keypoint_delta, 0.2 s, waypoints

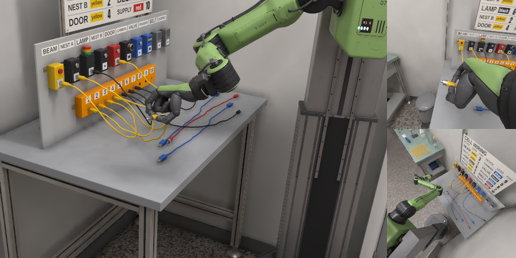R -78 478 1137, -46 84 -27, -74 -20 64, 1, tips 18 36 105, 18 59 107, 6 45 62, -10 43 55. Base. Camera 676, 2 40 92, 100 -6 0

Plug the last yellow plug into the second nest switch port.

R499500501498499503504501497t500507497i501492496m500500500r500499500 B500500461
